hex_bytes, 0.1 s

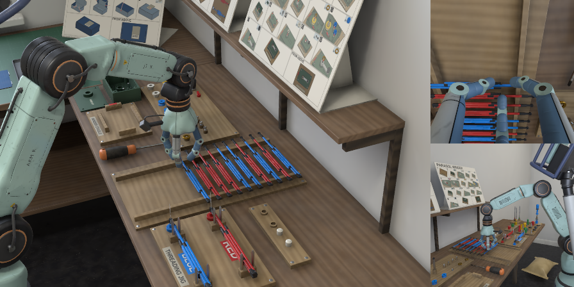R -122 906 1382, -2 100 -2, 14 2 99, 32, tips 0 -23 146, 21 12 147, -21 12 147. Base. Camera 952, -2 53 85, 100 4 0

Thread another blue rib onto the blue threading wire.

82482583980E814800C74800800800800800800800800800800800800
